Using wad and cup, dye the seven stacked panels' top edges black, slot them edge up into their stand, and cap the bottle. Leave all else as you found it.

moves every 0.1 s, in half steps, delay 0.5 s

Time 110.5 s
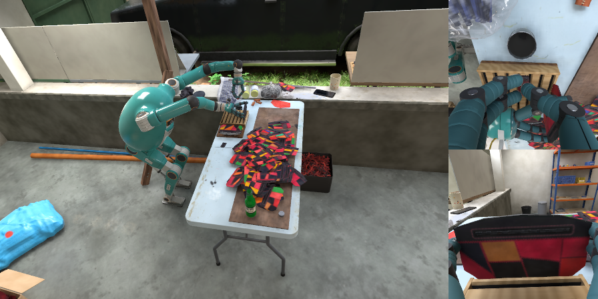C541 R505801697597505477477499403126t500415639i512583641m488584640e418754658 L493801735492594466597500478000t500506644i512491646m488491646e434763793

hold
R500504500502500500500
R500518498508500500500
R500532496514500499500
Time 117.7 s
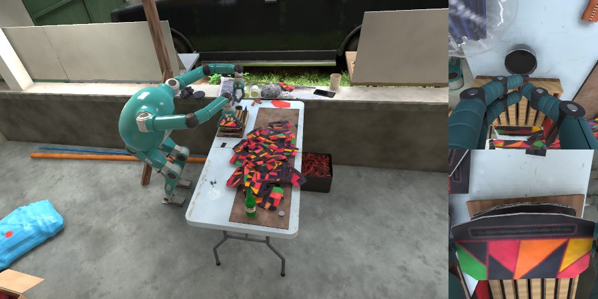C541 R476811663501600500403501523126t500412638i512587639m488588638e421758612 L493807737492594467597500477000t500506644i512491646m488491646e434764793

R476438501500500502500t500515507m500487506e494462492 L498532496
R466412508500498502500t500516507i500487506m500487506e492448498 L496542496
R465414522488488495500t500517508m500487506e491446515 L498544498
R472444536469474482500t500518508i500487506m500487506e497446544 L500540498
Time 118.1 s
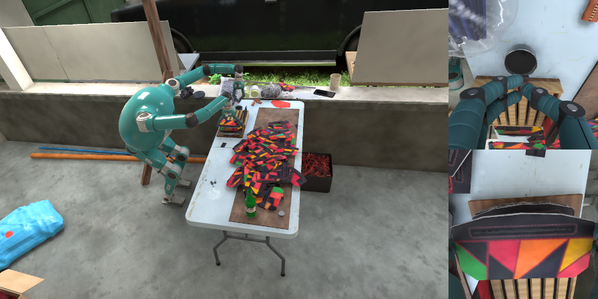C541 R476810663501600500403501523126t500412638i512586639m488588638e421757612 L493807737492594467597500477000t500506644i512491646m488491646e434764794

R481474549452460471500i500486506m500486506 L500530498
R485494557444452465500t500519508i500485506m500485506 L500524500
R486506561442450463500 L500514500
R488510563442450463500t500521509i500484507m500484507
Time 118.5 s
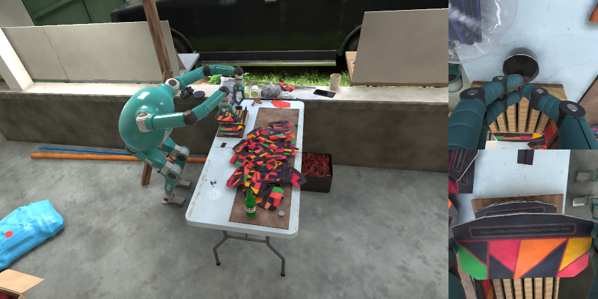C541 R472798663500600500403500523126t500414639i512584640m488586639e419750611 L493814736492594467597500477000t500506644i512491646m488491646e434766794

R488510563442450463500t500522509i500483507m500484507 L500490500
R488512563444450461500t500523509m500483507 L500472502
R488512561442448461500t500524509i500482507m500482508 L494456502498500500500
R487512559442448463500 L480446503496500500500
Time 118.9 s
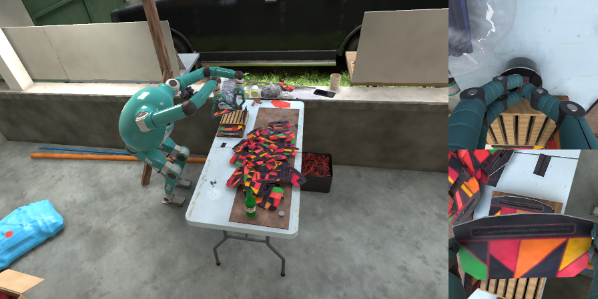C541 R468790673523593472403522492126t500414639i512584640m488586639e419740624 L493821736492594467597500477000t500506644i512491646m488491646e433769794

R489514557442450463500t500526509i500480507m500481508e473498584 L464438508492500502500
R491516555442450463500t500526509i500479508m500480508 L451430513488500503500
R491524549450454467500 L441426516486500503500
R492538539462464474500 L437424516486500503500
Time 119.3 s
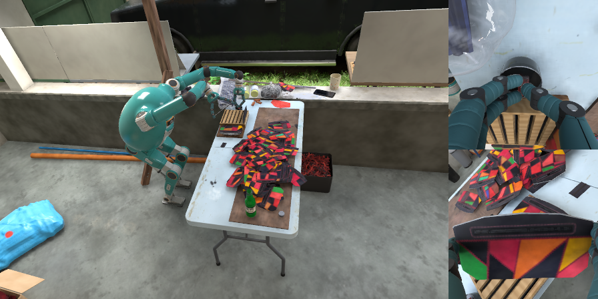C541 R466792688566558452427532439126t500415639i512584640m488586639e416737648 L493817736492594467597500477000t500506644i512491646m488491646e433767795

R496546526475478485500 L438428506488500505500
R499546512490492495500 L439438488488502505500
R500534502 L448456465490502503500
L464482442494500502500
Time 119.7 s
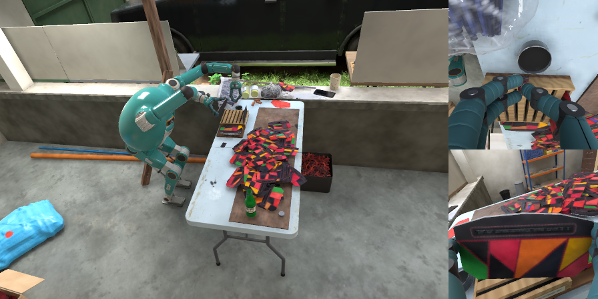C541 R464794701593516466464511407126t500415639i512584640m488586639e411738665 L484803738491591460597499477000t500506644i512491646m488491646e425760803

L478500435
L487506447
L494506468
L497502486
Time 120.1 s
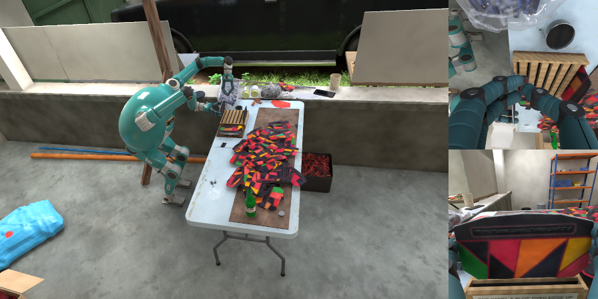C541 R464802706597502477477499403126t500415639i512584640m488586639e410744671 L472790738490588453597500477000t500506644i512491646m488491646e418755808

hold
hold
hold
R498506500500500498500 L502524502
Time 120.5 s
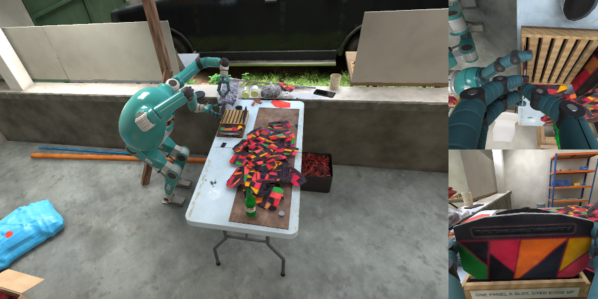C541 R464803706597502477477499403126t500415639i512584640m488586639e410745671 L466788725489587451597500477000t500506644i512491646m488491646e422756805

R496510502 L502546504
R498510502i500478508 L500538504
R500508500 L500516502
hold
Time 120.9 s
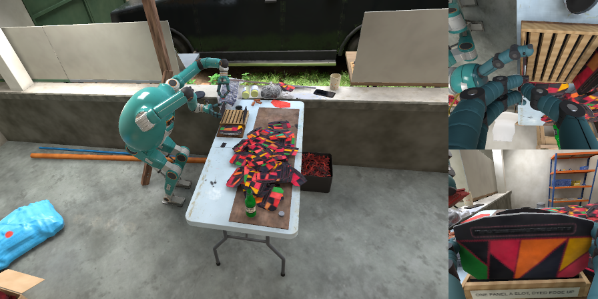C541 R464803706597502477477499403126t500415639i512584640m488586639e410745671 L466788724489587451597500477000t500506644i512491646m488491646e422756805

L500502496
L497498484
L494494470
L489490457e519498483
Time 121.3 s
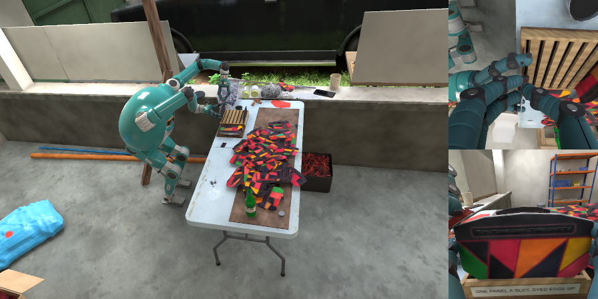C541 R463805706597501477477500403126t500415639i512584640m488586639e410747672 L466795725489586451597500478000t500506644i512491646m488491646e421758806

L489490453
L489494451
R500502502 L489498453
L489500453
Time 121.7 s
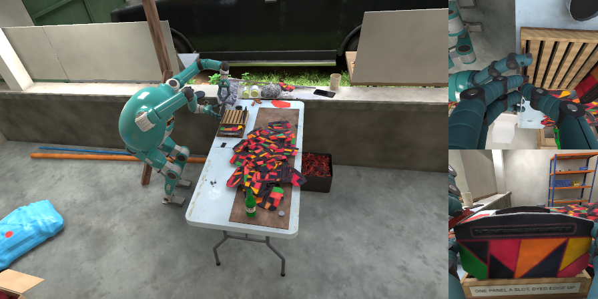C541 R463805706597501477477500403126t500416639i512584640m488586639e410747672 L466794724489587451597500478000t500506644i512491646m488491646e421758806

L491500454
Ri500477508 L491502454
L489504455
L489506455
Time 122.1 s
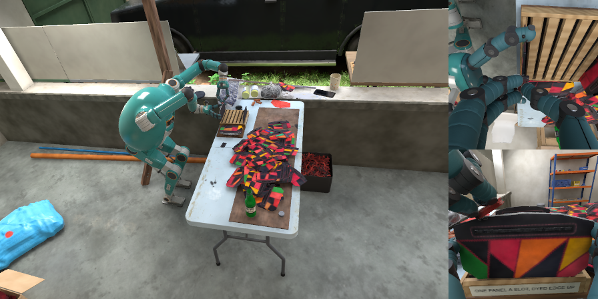C541 R463805706597501477477500403126t500415639i512584640m488586639e410747672 L464792715489587452597500478000t500506644i512491646m488491646e426758802

L489506455
L491508454
L491512456
L492514458
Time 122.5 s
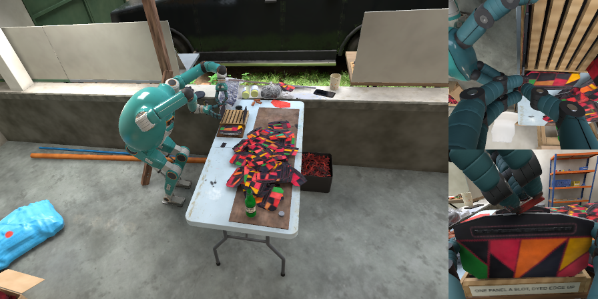C541 R463805706597501477477500403126t500415639i512584640m488586639e410747672 L461791704489587452597500477000t500506644i512491646m488491646e432760795

L492512462
L495508476
hold
Rt500525509i500476509
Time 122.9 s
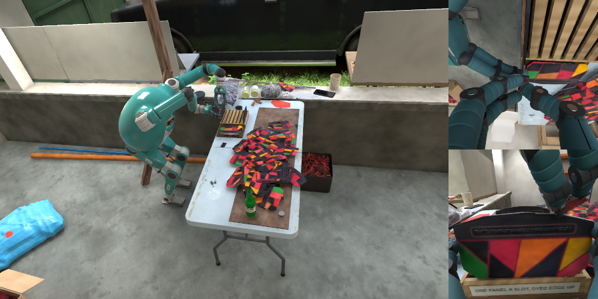C541 R463805706597501477477500403126t500415639i512584640m488586639e410747672 L459792694489587451597500477000t500506644i512491646m488491646e437762789

hold
L502498500
L502484502
L502462506
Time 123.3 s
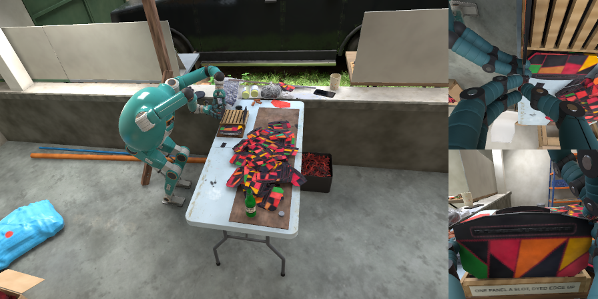C541 R463805706597501477477500403126t500415639i512584640m488586639e410747672 L457794688489587451597500477000t500506644i512491646m488491646e439763785

R500494500 L503438510
R504484500 L509428517
R530478494500500500500 L528436538504500500500
R557480489502500500500 L548456559506500500500e490474509
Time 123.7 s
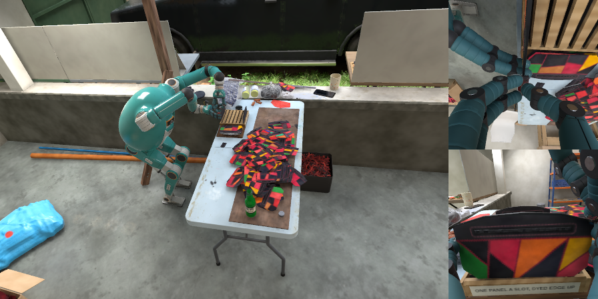C541 R463805706597501477477500403126t500415639i512584640m488586639e410747672 L457794688489587451597500477000t500506644i512491646m488491646e440763785

R579488483504500502500 L562476572508500498500e487484517
R587496481504498502500 L569488580508500498500e491492513
R591498481504498502500 L571494580508500500500e494494506
R591498481506500502500 L571496580510500497500
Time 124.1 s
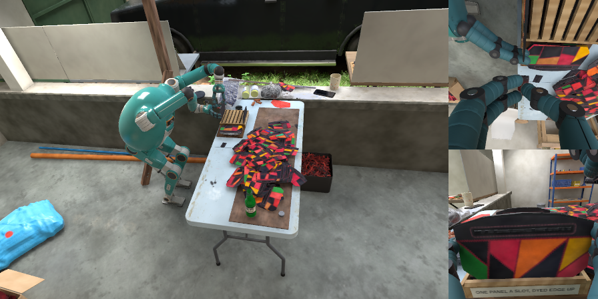C541 R464803706597502477477500403126t500415639i512584640m488586639e410745671 L459780691489587452597500477000t500506644i512491646m488491646e439757785

R583502481506500502500 L569500580510500497500
R569510484506498500500 L565510576510500497500
R539524490504498500500 L552530563508500498500
R512534497 L535546548506500498500
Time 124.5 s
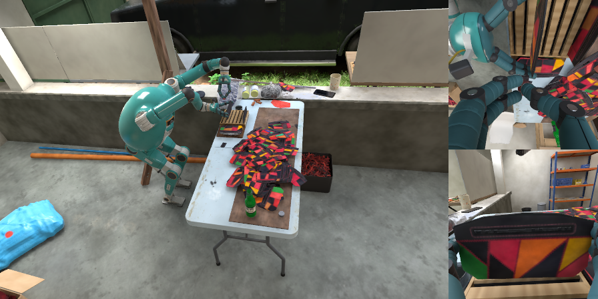C541 R479801703597502478477502403126t500415639i512584640m488586639e413745666 L471776705490589456597500477000t500506644i512491646m488491646e437755787

R498536502 L520558537506498498500
R498530500 L512562525
R498520498498500500500 L507566518504500498500
R498512496496500502500 L505566518
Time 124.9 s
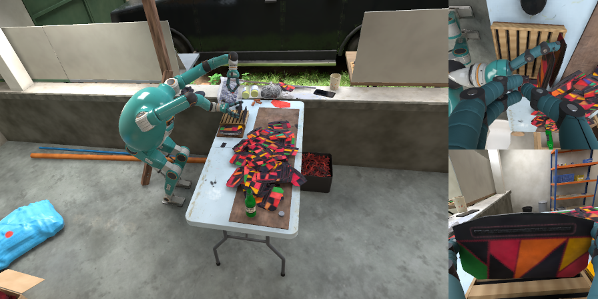C541 R499802698597504478478506403126t500415639i512584640m488586639e416752661 L488777725491592462597500477000t500506644i512491646m488491646e437754786

R500512498492500502500 L505566518502500500500
R500514502490500503500t500518507i500482507m500486506 L505564518502500500500
R500512504t500506503i500494503m500495502 L503552514
R500504504498500500500t500499500i500501500m500501500 L503536510
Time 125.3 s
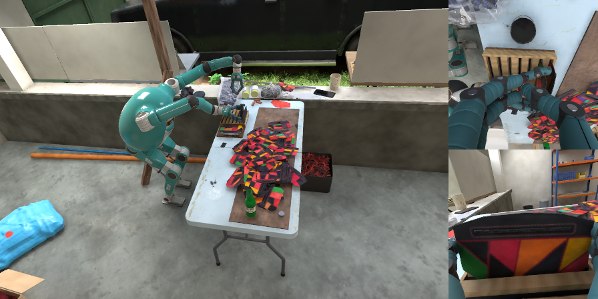C541 R499809698598504478478506403126t500415639i512584640m488586639e417756662 L492788731492593464597500478000t500506644i512491646m488491646e436758789

Rt500499499i500502498m500502498 L502518506
Rt500498498i500503497m500503497
Rt500497497i500504497m500504497
R500498500t500491493i500510494m500509495
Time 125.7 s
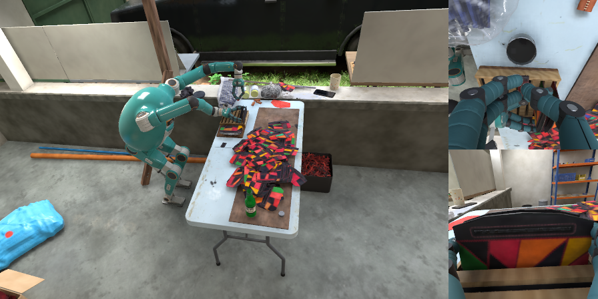C541 R499812698597504478478500402126t500415639i512584640m488586639e417758663 L493804736492594466597500477000t500506644i512491646m488491646e434764793

R492488500i500507496m500506497
R482474501t500497498i500503498m500501499
R468458500504506504500
R455446491513514509500
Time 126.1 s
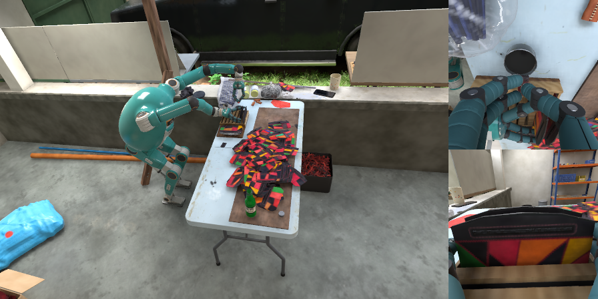C541 R499812698597504478478500402126t500412637i512587638m488588637e417759663 L493807737492594466597500477000t500506644i512491646m488491646e434765794

R442436471531528520500
R431430454546542529500
R433434444552548535500
R440448439554550535500
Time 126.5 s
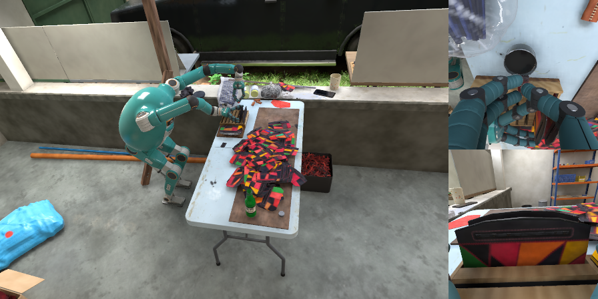C541 R497809698597504478478500402126t500404631i512594634m488595634e416756663 L494807737492594466597500477000t500506644i512491646m488491646e434765794

R463472444554550535500
R483494451554550537500
R497510452554550537500
R503520454554550535500
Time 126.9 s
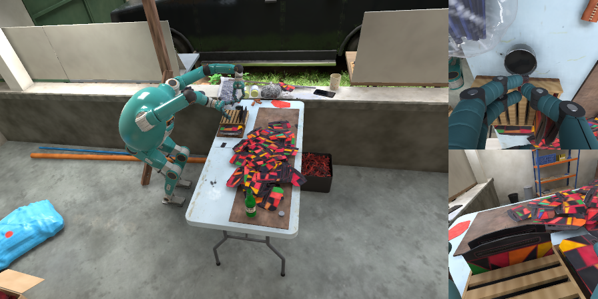C541 R482795691587529460454519413126t500406632i512593634m488593634e416737651 L493807737492594466597500477000t500506644i512491646m488491646e434765794

R507528451554550535500
R509532451554548535500
R511532449554548535500
R511532449552546535500
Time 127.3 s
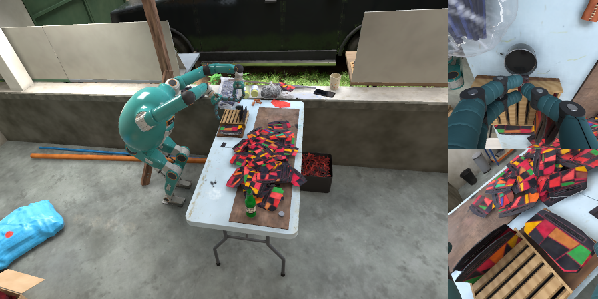C541 R474791679558567454421532448126t500406632i512593634m488593634e418736636 L493807737492594466597500477000t500506644i512491646m488491646e434765794

R508528459544536527500e501534446
R506520472531526518500
R503510486515514509500
R500504496504504504500
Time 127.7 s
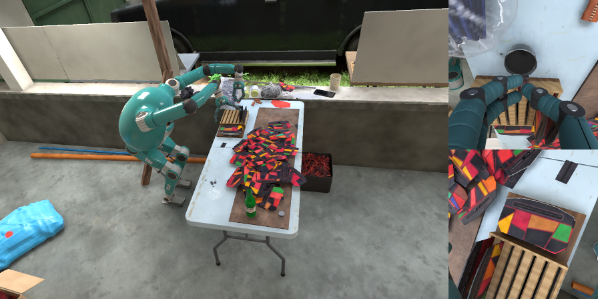C541 R475798669522594473402521494126t500406632i512593634m488593634e420745621 L493807737492594466597500477000t500506644i512491646m488491646e434765794

hold
hold
R502516500
R502534502500498500500
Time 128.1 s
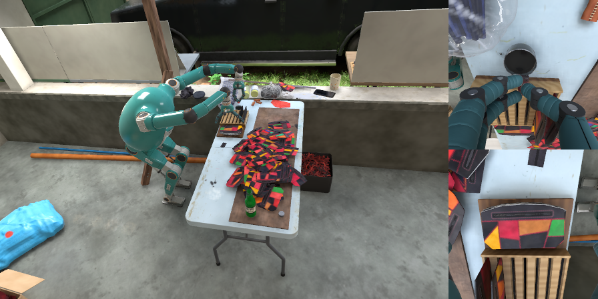C541 R476803662501600498402502521126t500406632i512593634m488593634e420750613 L493807737492594466597500477000t500506644i512491646m488491646e434765794

R502554506500496500500
R504564506500494498500
R502562504
R502550504500498498500
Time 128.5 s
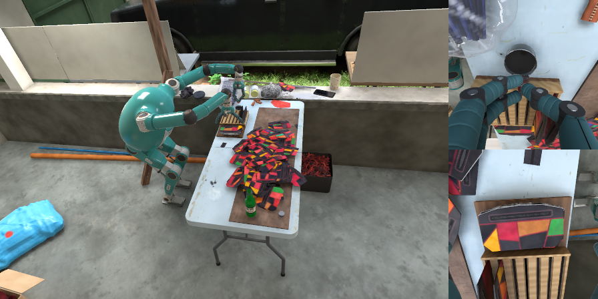C541 R476804661500600500403500523126t500406632i512593634m488593634e420752612 L493807737492594466597500477000t500506644i512491646m488491646e434764794

R502534502
R500520500
hold
R500502500
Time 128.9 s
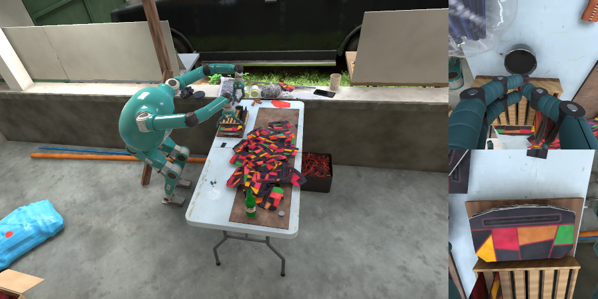C541 R476816662500600500402500519126t500406632i512593634m488593634e421759612 L493807737492594466597500477000t500506644i512491646m488491646e434765794

hold
Rt500508506i500491506m500491506
Rt500511509i500488509m500487509
Rt500511508i500488508
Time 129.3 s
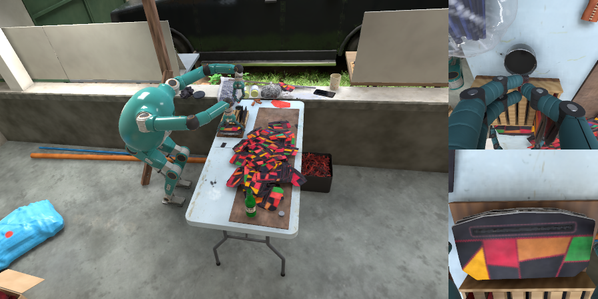C541 R477823663501600500402501519126t500406632i512593634m488593634e421762612 L493807737492594466597500477000t500506644i512491646m488491646e434765794

Rt500500499i500499500m500500499
Rt500500499m500500499
hold
Rm500499501
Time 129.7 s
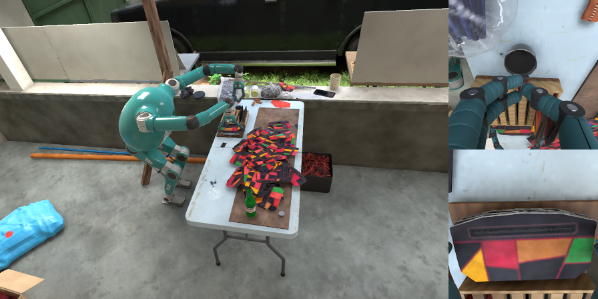C541 R477823663501600500402501519126t500407634i512592635m488591635e421762612 L493807737492594466597500477000t500506644i512491646m488491646e434765794

hold
Rm500498501
hold
R500498500
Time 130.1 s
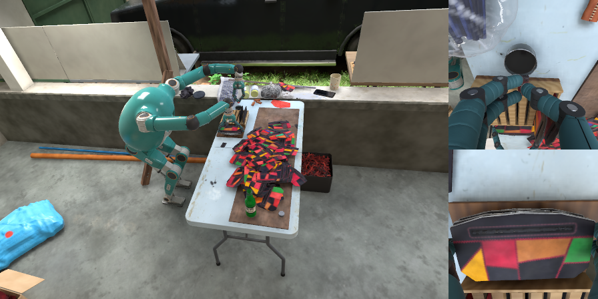C541 R477823663501600500402501519126t500411636i512587638m488588637e421762612 L493807737492594466597500477000t500506644i512491646m488491646e434765794

R500494500i500499501m500499501
R500484500e498482500
R500472500
R502460500
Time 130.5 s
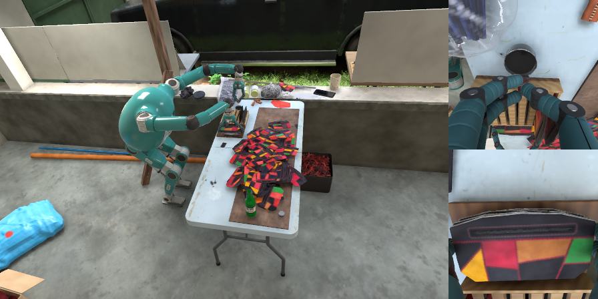C541 R477823663501600500402501519126t500411636i512588638m488588637e421762612 L493807737492594466597500477000t500506644i512491646m488491646e434765794

R502452498
R500458498
R498480500
hold
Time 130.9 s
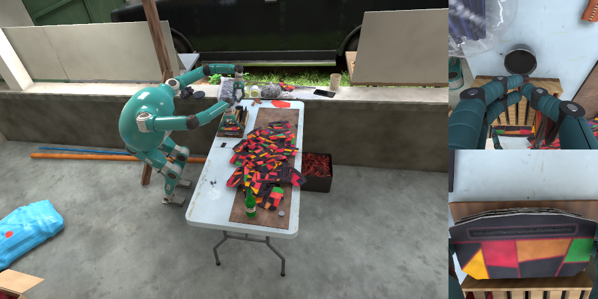C541 R477821663501600500402501519126t500411636i512587638m488588638e421760612 L494807737492594466597500477000t500506644i512491646m488491646e434764794

hold
R492476500t500503502i500498501m500497501 L498512498
R482450501500502500500t500511506i500491504m500491504 L498526496
R472422504500504502500t500520509i500484507m500484507 L498538496
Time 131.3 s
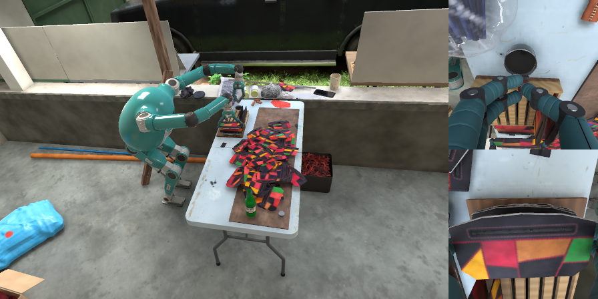C541 R477812662501600500402501519126t500411636i512587638m488588638e421756612 L493807737492594466597500477000t500506644i512491646m488491646e434764794

R467408510496502500500t500526510i500480508m500480508e488448501 L498544496
R469426526481488489500m500480508e492440527 L500542498
R475456544465470478500 L500534500
R481482555452458469500i500481507m500480508 L500528502
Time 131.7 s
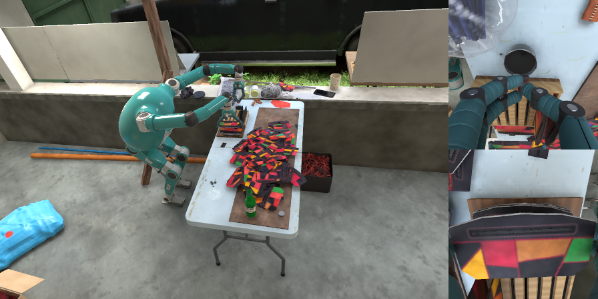C541 R475808663501600500402501519126t500412637i512586639m488587638e420753611 L493809737492594466597500477000t500506644i512491646m488491646e434765794

R485498559444450465500 L500520500
R488506561442448463500 L500510500
R488510563442448463500 L500500500
R488512563442448463500e486482593 L500482500
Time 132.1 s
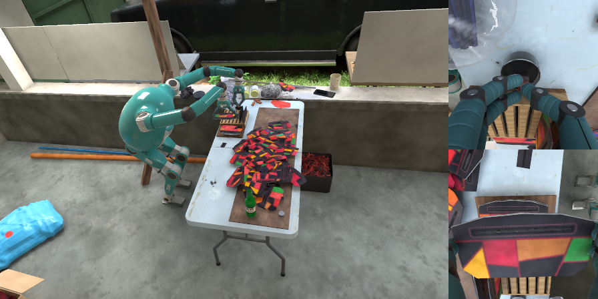C541 R469792667507599491401508513126t500415639i512584640m488585639e418741616 L493818736492594466597500477000t500506644i512491646m488491646e433769794

R488514563444448463500e481486591 L498462500
R490512561444448463500e479494587 L486448503498500500500
R489512559444448463500e475498586 L472442506494500500500
R489514557444448463500t500523509i500480508 L457432511490500503500
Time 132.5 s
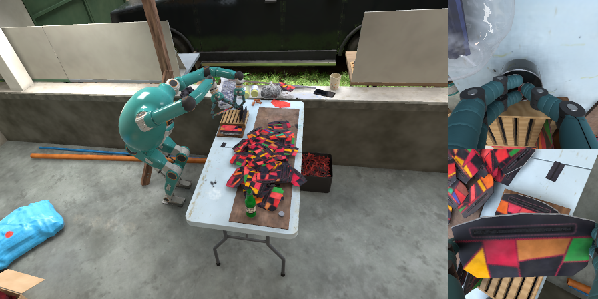C541 R467790679541582460410529469126t500415639i512584640m488585639e418736635 L493822736492594466597500477000t500506644i512491646m488491646e433770794

R491518553446450463500 L443426515488500505500
R493532543456460471500 L439424516488500503500
R494544532469470480500 L439426512486500503500
R497548518483484491500 L440434496486502505500
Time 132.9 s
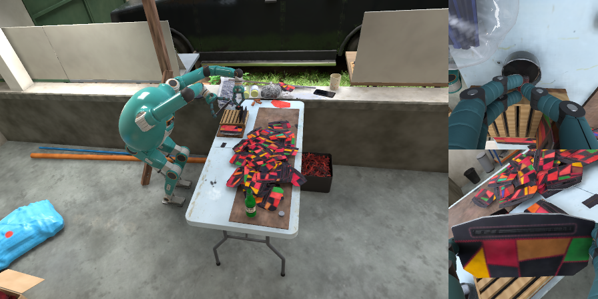C541 R465792693576546454439526425126t500415639i512583640m488585639e413734655 L491813736492593465597500477000t500506644i512491646m488491646e431765797

R498542506 L443446477488502505500
R500524500500500500500 L455470453492500502500e488480505
R500508500 L472494438e513498489
L484504441e521506485
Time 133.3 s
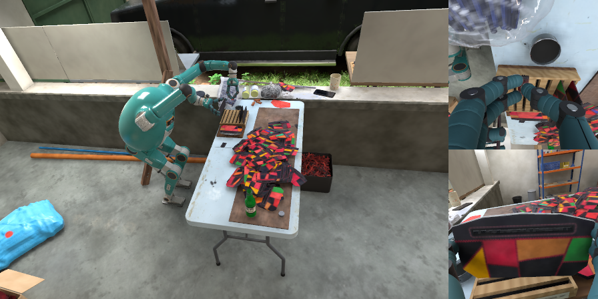C541 R464797704596510473473504404126t500414639i512583640m488585639e409738669 L479797739491590457598499478000t500506644i512491646m488491646e421758806

L491506456e519508487
L495502478
hold
hold
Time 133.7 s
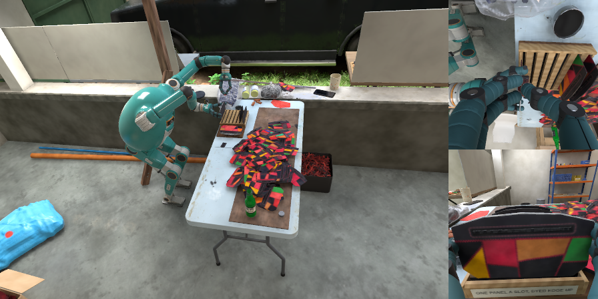C541 R464804706597506477477500403126t500414639i512583640m488585639e409743671 L468787732489587451597500478000t500506644i512491646m488491646e419754807

hold
R498504500500498498500t500522509i500479508 L502524500
R496510500500498496500 L502546502
R496512500500498496500 L500538502
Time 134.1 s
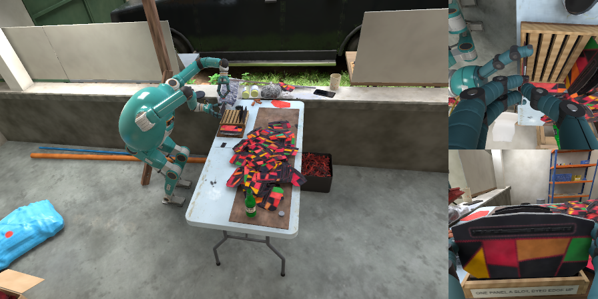C541 R464804706597506477477500403126t500414639i512583640m488585639e409743671 L466788725489587451597500478000t500506644i512491646m488491646e421755805

R500508500 L500516502
hold
L500502498
L497500484
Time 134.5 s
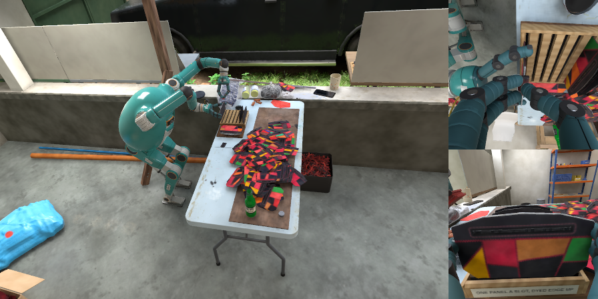C541 R464804706597506478478500403126t500414638i512583640m488585639e409743672 L466790725489587451597500478000t500506644i512491646m488491646e421756806

L494494468
L489490457
L489490453
L489494453
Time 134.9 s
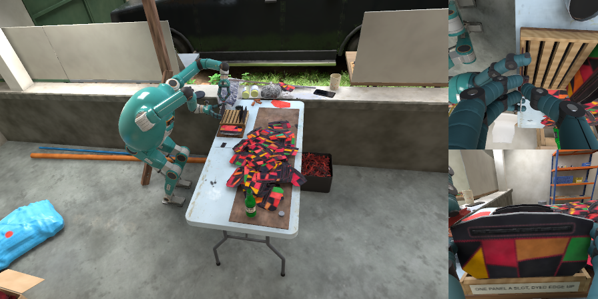C541 R463805706598504478478501402126t500413638i512582641m488584639e409745672 L466795725489586451597500478000t500506644i512491646m488491646e421757806

L489498453
L489500453
L491500454
L491502454
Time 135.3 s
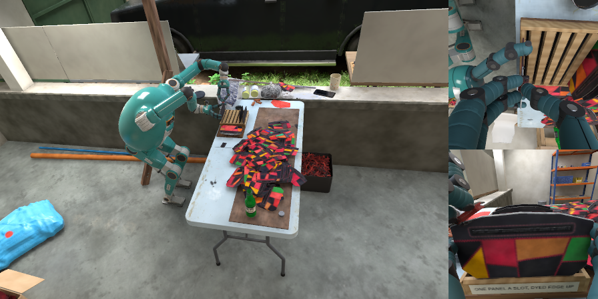C541 R463806706598504478478501402126t500413638i512582641m488584639e409745672 L465793720489587451597500478000t500506644i512491646m488491646e423758804

L489504455
L489506455
Rt500523509m500483507 L491504456e521500475
L491506456
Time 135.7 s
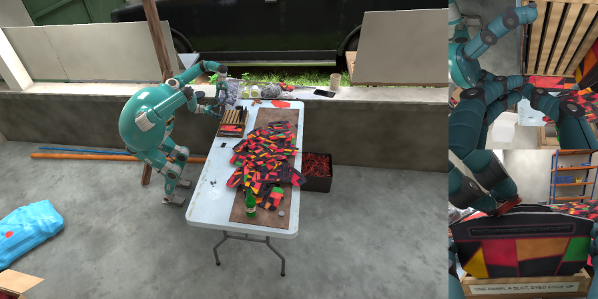C541 R463805706598504478478501402126t500413638i512582641m488584639e409745672 L462792709489587451597500478000t500506644i512491646m488491646e430760798

L492508458
L492512460
L492512460
L495508476
